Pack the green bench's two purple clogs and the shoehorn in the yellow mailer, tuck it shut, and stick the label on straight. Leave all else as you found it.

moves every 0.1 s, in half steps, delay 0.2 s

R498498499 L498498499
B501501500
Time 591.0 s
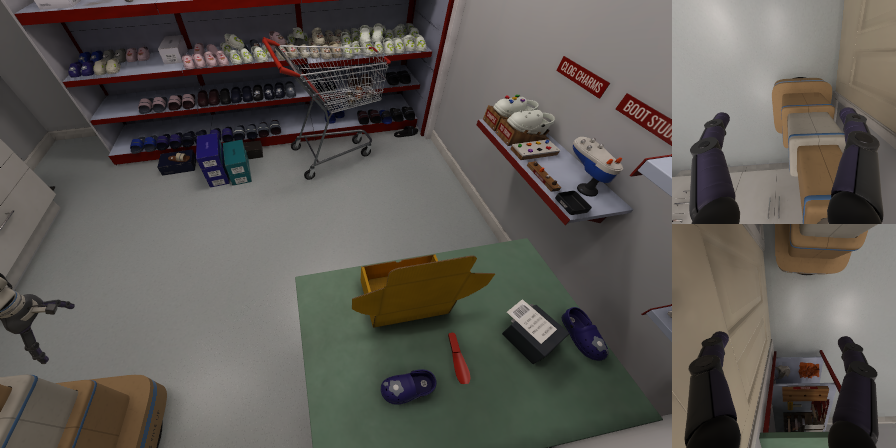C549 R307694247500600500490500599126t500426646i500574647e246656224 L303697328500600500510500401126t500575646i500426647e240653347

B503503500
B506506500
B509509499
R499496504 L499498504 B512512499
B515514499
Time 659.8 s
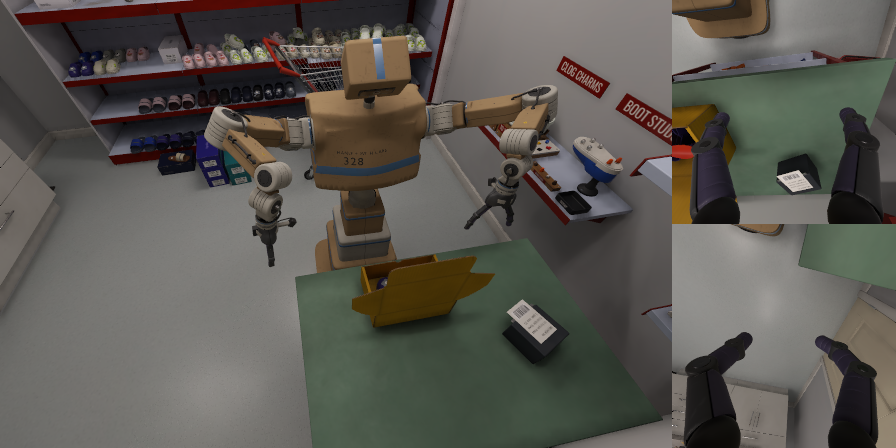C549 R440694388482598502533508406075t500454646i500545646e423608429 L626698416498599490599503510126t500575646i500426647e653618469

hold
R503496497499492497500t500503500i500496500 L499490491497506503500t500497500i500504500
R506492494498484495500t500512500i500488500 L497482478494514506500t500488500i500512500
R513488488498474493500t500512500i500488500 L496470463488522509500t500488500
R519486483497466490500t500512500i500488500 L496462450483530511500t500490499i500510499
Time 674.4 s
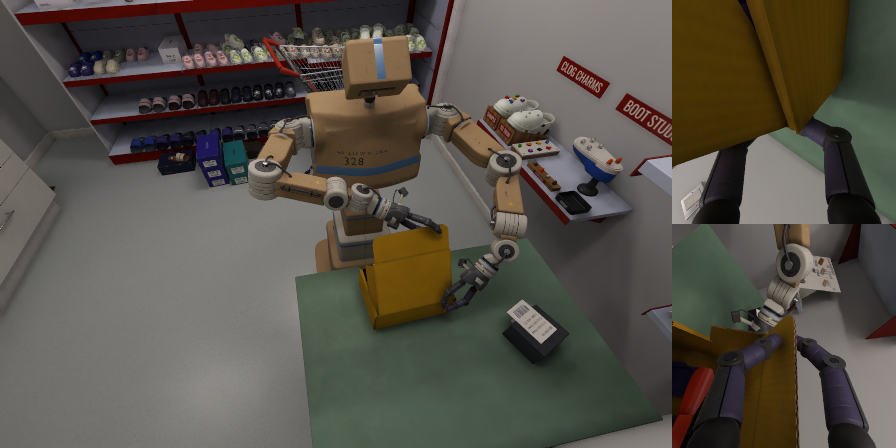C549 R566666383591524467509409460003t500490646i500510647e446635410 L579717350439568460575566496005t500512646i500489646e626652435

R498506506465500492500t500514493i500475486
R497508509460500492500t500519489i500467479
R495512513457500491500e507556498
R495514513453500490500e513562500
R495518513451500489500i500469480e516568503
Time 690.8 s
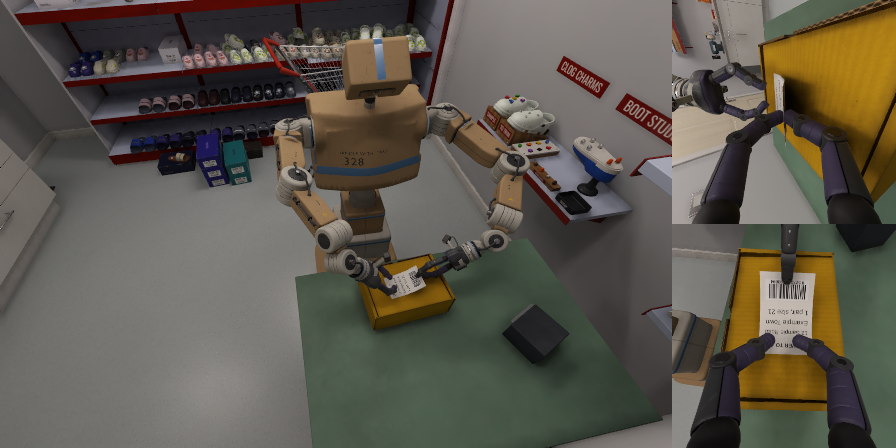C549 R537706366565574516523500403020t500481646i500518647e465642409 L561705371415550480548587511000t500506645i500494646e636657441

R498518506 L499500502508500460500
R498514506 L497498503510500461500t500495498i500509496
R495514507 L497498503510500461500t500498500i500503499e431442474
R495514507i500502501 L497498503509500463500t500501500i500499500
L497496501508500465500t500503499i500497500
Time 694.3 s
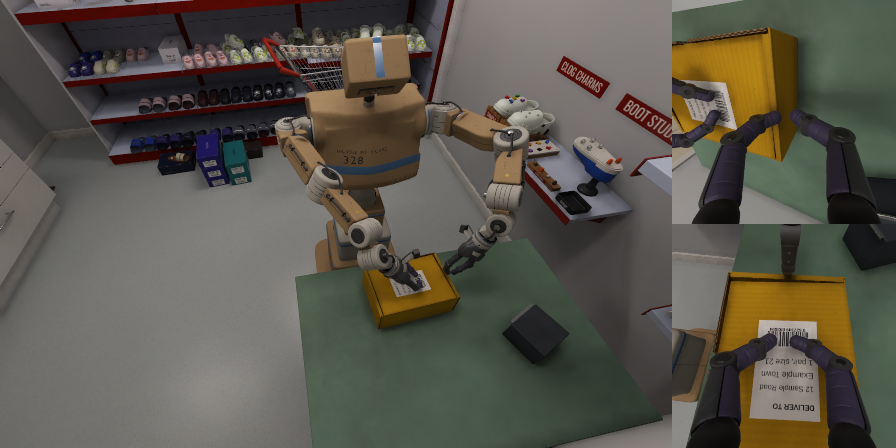C549 R559711371565574515523500403014t500484645i500514645e487649415 L588711378465593491591536520009t500515646i500490645e626634436

R504506501 L497528503i500484508
R506506502 L495516502i500484508
R514506503 L493512502
R521506507 L491512501i500484507
R522506510 L491512501i500483506
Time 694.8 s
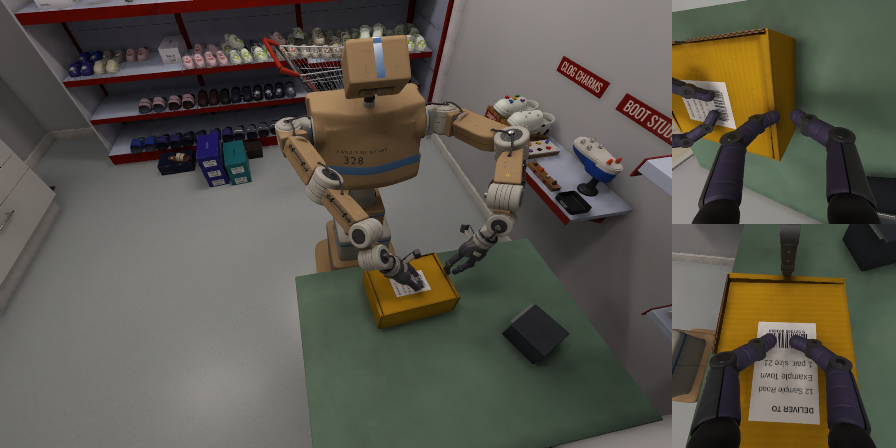C549 R559711371565574516523500403014t500483645i500514645e487649416 L589711378466594492591535521011t500515646i500488647e626633436

R519506511
R512506508 Li500482505
hold
Li500481505
hold
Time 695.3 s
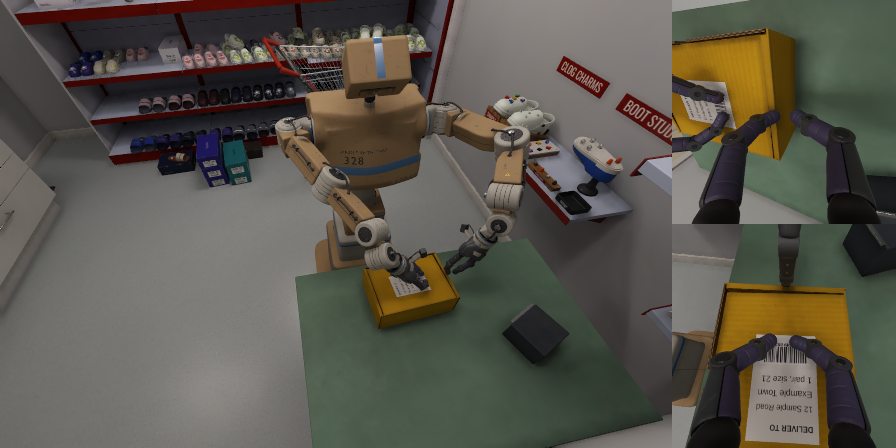C549 R564711372565574515523500403014t500484645i500514645e491651418 L589711378466594492591535521011t500515646i500488648e626633436

R499502504 L491510501i500481504
R494484504 L493496502i500480504
R487464502i500504502 L495478502t500504500i500476503e495480502
R461446497t500496500i500505501 L497456508t500516500i500469498
R436440496t500491501i500510501 L505440515i500490497
R410436490t500488500i500512500 L510434519i500504497
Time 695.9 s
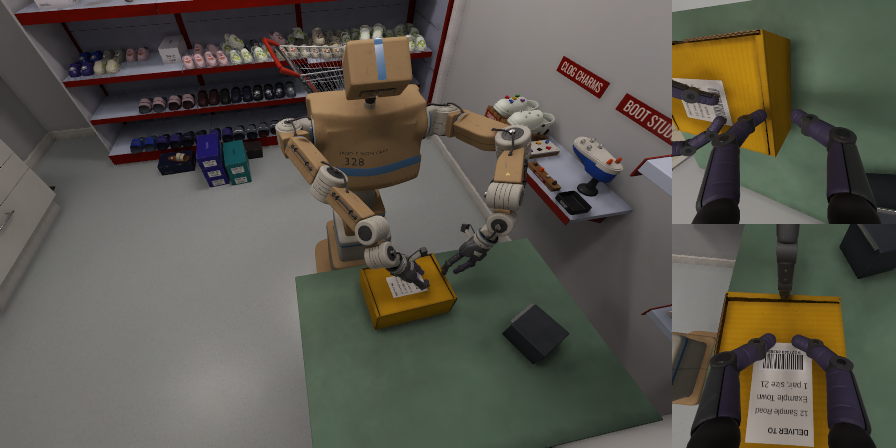C549 R562707371565574516523500403018t500482646i500517646e490648417 L588708377467594492592534521033t500518646i500468651e625631436

R398438488i500510500 L511438517i500511498
R401440486t500495500 L510448514
R411446488t500498500 L507462511i500504499
R429458492 L503480510
R453472496
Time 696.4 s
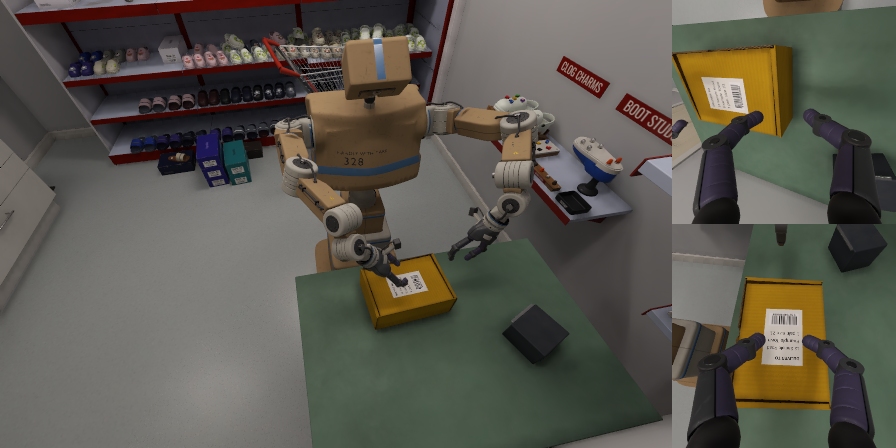C549 R540691366565574515523499403044t500470646i500530647e470635411 L592694381467594492592534521046t500531646i500468647e628622441

R475486500
R490494505
hold
hold
R498500506
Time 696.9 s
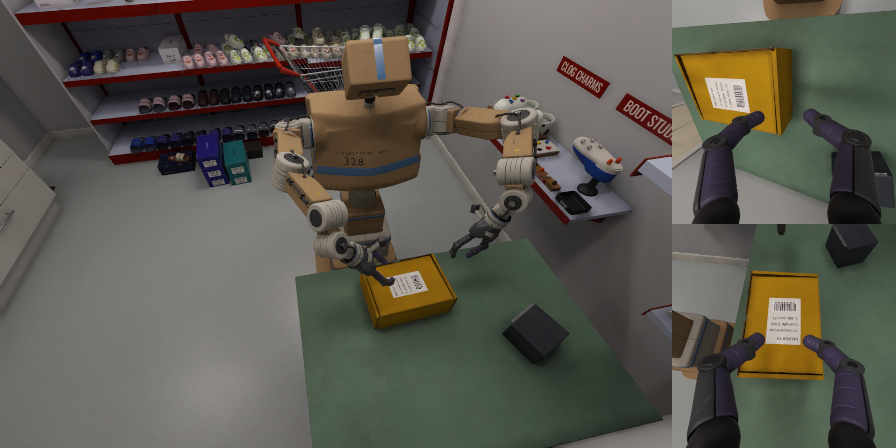C549 R531686364565574515523500403045t500469646i500530647e464630411 L592692381467594492592534521045t500531646i500469646e628620442

hold
L499500504
hold
hold
hold
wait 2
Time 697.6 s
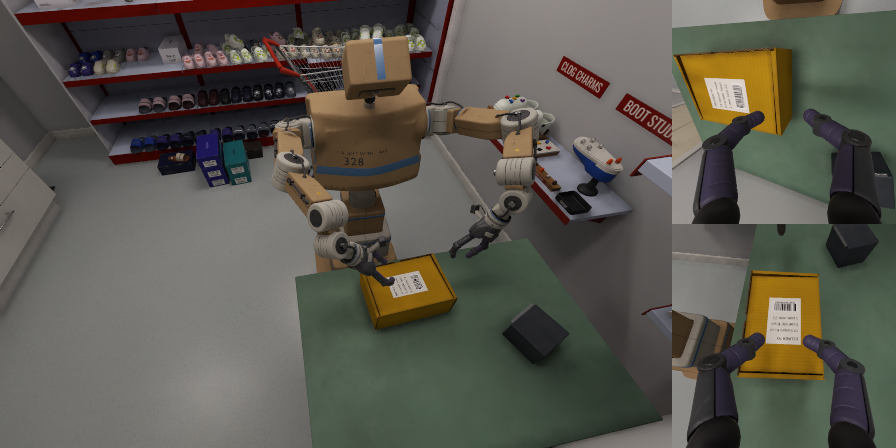C549 R531686364565574515523500403045t500469646i500530647e464630411 L592692381467594492592534521045t500531646i500469646e628621442

hold
hold
hold
hold
hold
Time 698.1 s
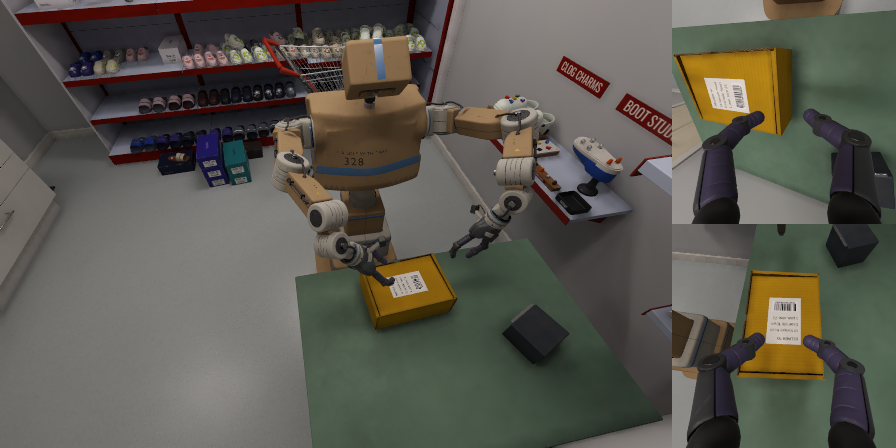C549 R531686364565574515523500403045t500469646i500530647e464631411 L592692381467594492592534521045t500531646i500469646e628621442

done
